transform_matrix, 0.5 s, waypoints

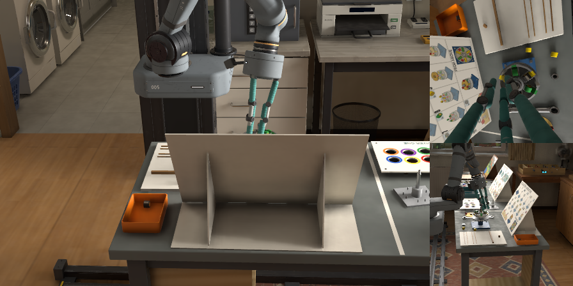R 421 285 937, 29 -14 -95, -84 -52 -18, 24. Base. Camera 1819 334 1593, -89 -10 -45, -9 100 -4
matrix: 0.466 -0.837 0.289 0.421 -0.843 -0.518 -0.142 0.285 0.269 -0.177 -0.947 0.937; gripper: 0.024
base: 0.000 0.000 0.000

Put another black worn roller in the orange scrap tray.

matrix: 0.508 -0.861 0.028 0.394 -0.827 -0.478 0.294 0.327 -0.240 -0.173 -0.955 0.952
